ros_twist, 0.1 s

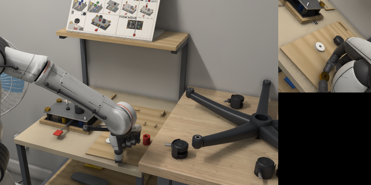R 421 -270 6, 4 2 -100, 92 38 4, 8, tips 25 45 154, 26 86 157, 9 62 97, -14 57 86, -30 57 78. Base. Camera -494 -786 785, 81 39 -44, 43 -90 1

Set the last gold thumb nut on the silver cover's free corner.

twist: {linear: {x: -0.008, y: 0.003, z: 0.039}, angular: {x: 0.00, y: 0.00, z: 0.00}}
gripper: {position: 0.000}
thumb: {thumb_x: 0.000, thumb_y: 0.000, thumb_z: 0.000}
index: {index_x: 0.000, index_y: 0.000, index_z: 0.000}
middle: {middle_x: 0.000, middle_y: 0.000, middle_z: 0.000}
ring: {ring_x: 0.000, ring_y: 0.000, ring_z: 0.000}
little: {little_x: 0.000, little_y: 0.000, little_z: 0.000}
cmd_vel: {linear: {x: 0.000, y: 0.000}, angular: {z: 0.00}}
